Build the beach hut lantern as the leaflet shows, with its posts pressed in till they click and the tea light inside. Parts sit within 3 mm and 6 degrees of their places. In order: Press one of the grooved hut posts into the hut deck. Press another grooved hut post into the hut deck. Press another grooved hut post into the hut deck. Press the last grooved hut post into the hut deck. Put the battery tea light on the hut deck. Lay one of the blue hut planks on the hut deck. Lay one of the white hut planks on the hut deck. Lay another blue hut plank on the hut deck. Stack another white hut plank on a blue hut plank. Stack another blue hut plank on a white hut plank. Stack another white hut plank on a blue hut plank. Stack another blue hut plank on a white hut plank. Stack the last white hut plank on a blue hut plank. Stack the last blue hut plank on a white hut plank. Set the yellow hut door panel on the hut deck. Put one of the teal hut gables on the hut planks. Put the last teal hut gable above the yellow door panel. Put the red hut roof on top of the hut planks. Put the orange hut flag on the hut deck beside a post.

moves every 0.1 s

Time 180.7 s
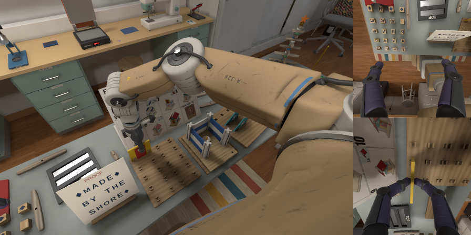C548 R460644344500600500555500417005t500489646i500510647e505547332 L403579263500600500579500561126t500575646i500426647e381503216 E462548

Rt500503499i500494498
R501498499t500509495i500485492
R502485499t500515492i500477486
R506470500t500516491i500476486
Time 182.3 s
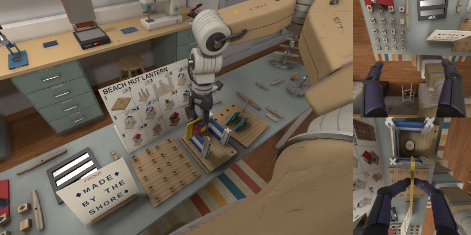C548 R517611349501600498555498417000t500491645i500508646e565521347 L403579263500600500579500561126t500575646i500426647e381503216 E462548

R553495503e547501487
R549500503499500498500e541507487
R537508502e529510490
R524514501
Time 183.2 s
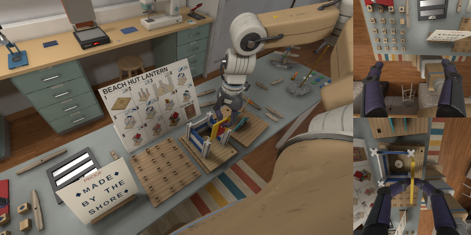C548 R540613351502600496555496417000t500491645i500508646e586525341 L403579264500600500579500561126t500575646i500426647e381503216 E462548

hold
R499500499
hold
R499501499
hold
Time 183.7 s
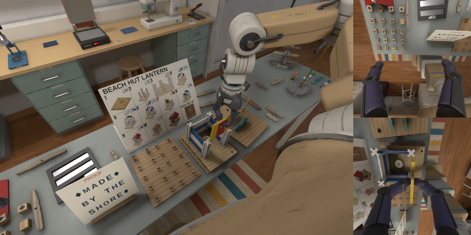C548 R539613351502600496555496417000t500491645i500508646e585525341 L403579264500600500579500561126t500575646i500426647e381503216 E462548

hold
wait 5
R500502499501499501500
R500504498502499502500
R500504498
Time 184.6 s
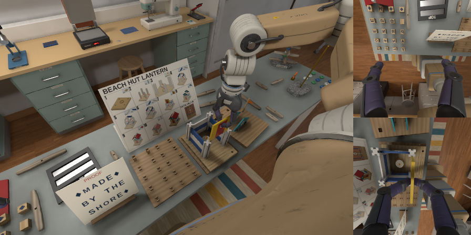C548 R539614351501600498556498417000t500491645i500508646e586526340 L403579264500600500579500561126t500575646i500426647e381503216 E462548

R500503499
R500503499
R500503499
R500503499
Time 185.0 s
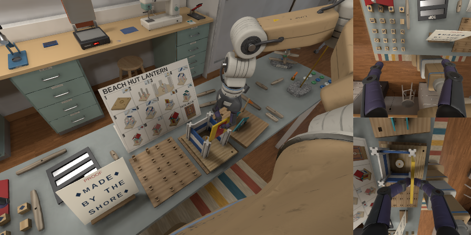C548 R539615351501600498556498417000t500491645i500508646e586526341 L403579264500600500579500561126t500575646i500426647e381503216 E462548

R501504499
R501505498
R500505498
hold
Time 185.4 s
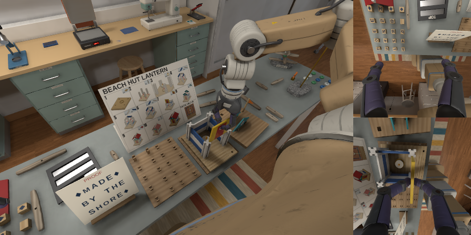C548 R539617351501600498556498417000t500491645i500508646e586527341 L403579264500600500579500561126t500575646i500426647e381503216 E462548

hold
hold
R501511499
R501522499
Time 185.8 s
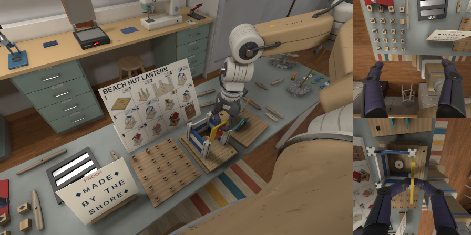C548 R539620351501600498556498417000t500491645i500508646e586527341 L403579264500600500579500561126t500575646i500426647e381503216 E462548

R501528499
R500528499
R500527499e495515504
R500528499e495519503
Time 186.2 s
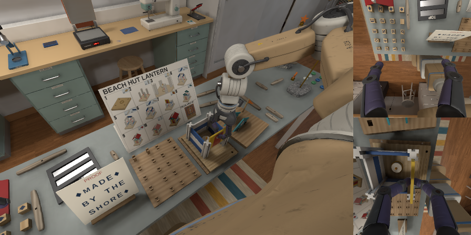C548 R539633351501600498556497417000t500491645i500508646e583533343 L403580264500600500579500561126t500575646i500426647e381503216 E462548

R501527499
R501524499
R500516498
R500509499t500512494i500482491
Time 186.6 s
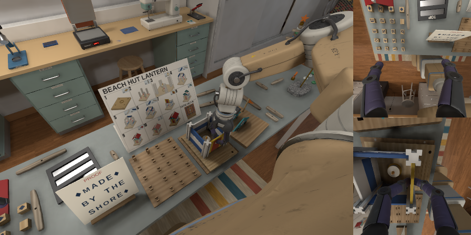C548 R539641351501600498556498417000t500491645i500508646e581538344 L403579264500600500579500561126t500575646i500426647e381503216 E462548

R500504499t500504498i500494497
R501501499500500500500t500499500i500501500
Rt500497500i500503500
R500500499t500495500i500504500
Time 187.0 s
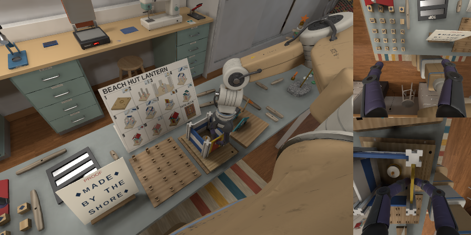C548 R540642351501600498556498417005t500489646i500510647e580539344 L403579264500600500579500561126t500575646i500426647e381503216 E462548

Rt500494500i500506500
Rt500496500
Ri500503500
hold
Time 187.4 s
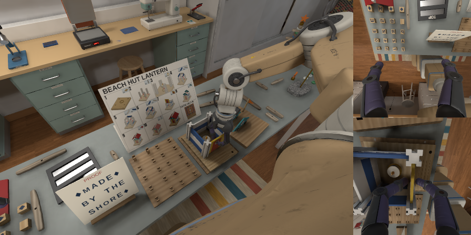C548 R539641351501600498556498417015t500484645i500515647e580539344 L403579264500600500579500561126t500575646i500426647e381503216 E462548

Rt500500501
hold
hold
hold
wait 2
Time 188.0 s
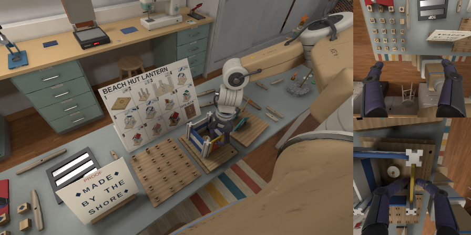C548 R539641351501600498556498417015t500484646i500515646e580539344 L403579264500600500579500561126t500575646i500426647e381503216 E462548

hold
hold
R500485499
R501470500
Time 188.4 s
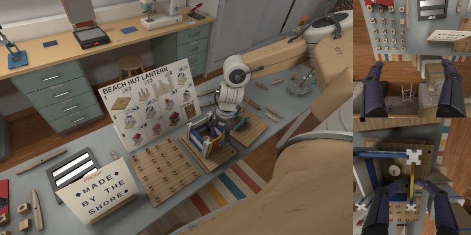C548 R539639351501600498556498417015t500484646i500515646e581538343 L403579264500600500579500561126t500575646i500426647e381503216 E462548

R506462507
R512463515500499500500t500499500i500502500
R520476527500497500500
R526491537500496500500
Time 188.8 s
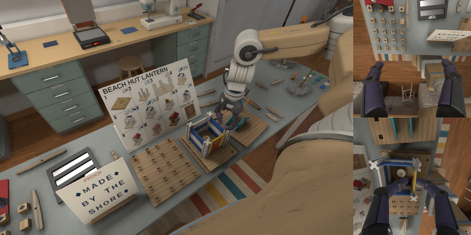C548 R544625358500600498557498418017t500483646i500516646e588533340 L403579264500600500579500561126t500575646i500426647e381503216 E462548

R529502541500496500500
R530509541501496500500e496500502
R529513540502496500500e491500505
R528514540502496500500
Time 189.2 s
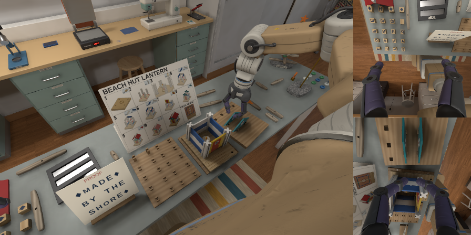C548 R559628378499600498563499422018t500483646i500517647e588534340 L403579264500600500579500561126t500575646i500426647e381503216 E462548

R528516540502496499500
R525517536502496499500
R519520526
R512522517502499500500
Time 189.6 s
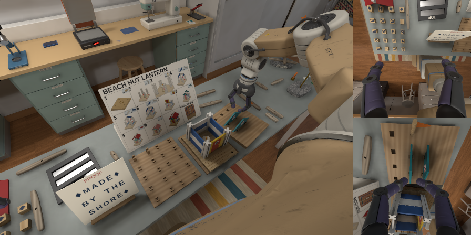C548 R568636392500600499566499425018t500483646i500517647e578538345 L403579264500600500579500561126t500575646i500426647e381503216 E462548

R505515507
hold
hold
R500500499
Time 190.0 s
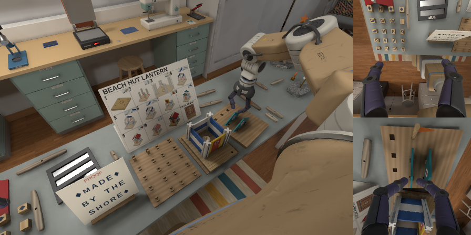C548 R569639394500600500566500425018t500483646i500517647e575541346 L403579264500600500579500561126t500575646i500426647e381503216 E462548

hold
hold
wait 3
R500507498
R499515498
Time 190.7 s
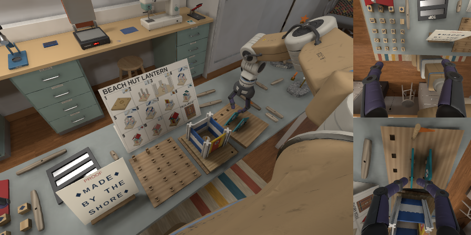C548 R569640394500600500566500425018t500483646i500517647e575542346 L403579264500600500579500561126t500575646i500426647e381503216 E462548

R499517499
R500517499t500506500i500495500
R500516498
R500514498t500506500i500495500
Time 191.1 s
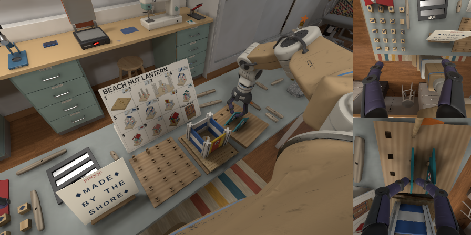C548 R569647393500600500566500425011t500487646i500514647e572547346 L403579264500600500579500561126t500575646i500426647e381503216 E462548

R500509499500500500500t500506500i500495500
Rt500506500i500495500
Rt500506500i500495500
Rt500504498i500494498
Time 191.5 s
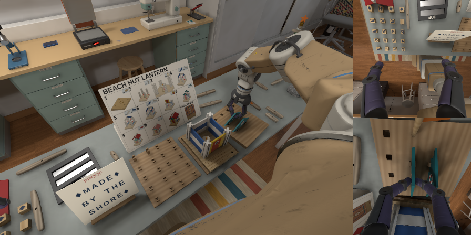C548 R569650394500600500566500425003t500492647i500511647e570549346 L403579264500600500579500561126t500575646i500426647e381503216 E462548

R499498498t500510494i500484492
R498485498t500516490i500476486
R496469497t500517491i500475486
R490458493500501500500t500517491
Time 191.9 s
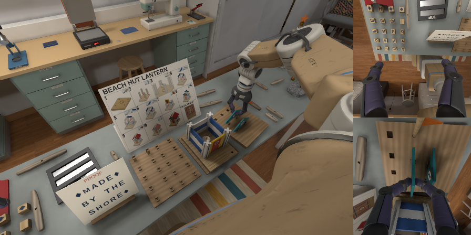C548 R568643393500600500566500425000t500493646i500510646e574544346 L403579263500600500579500561126t500575646i500426647e381503216 E462548

R483453490
R478453488499502499500
R474456487498503499500
R467466484498503499500
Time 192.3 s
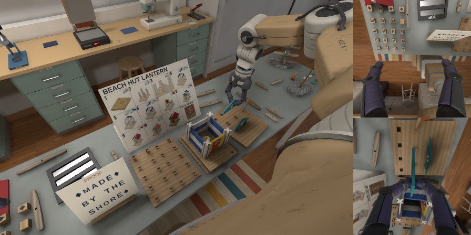C548 R560625390500600500564500423000t500493646i500510646e579532344 L403579264500600500579500561126t500575646i500426647e381503216 E462548

R459477480498503499500
R454488478498504499500
R452497477498505499500e474493508
R452502477498505500500e471495508
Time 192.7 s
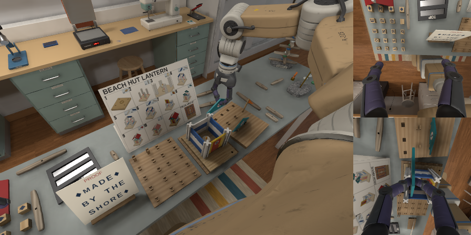C548 R540617381502600498559497419000t500493646i500510646e573529346 L403580264500600500579500561126t500575646i500426647e381503216 E462548

R455504478499505500500e472499507
R466511483499503500500e475503505
R478516488
R490511494
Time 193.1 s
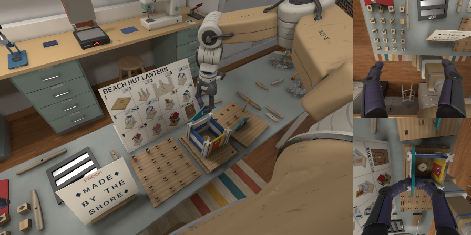C548 R525620374502600496555496417000t500493646i500510646e564529348 L403579263500600500579500561126t500575646i500426647e381503216 E462548

hold
hold
R501501499
hold
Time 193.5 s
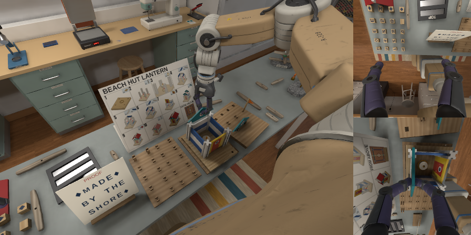C548 R524621374502600496555496417000t500493646i500510646e563530349 L403579263500600500579500561126t500575646i500426647e381503216 E462548

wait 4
R501501499
R500502500500500499500
R500503500
R500504499
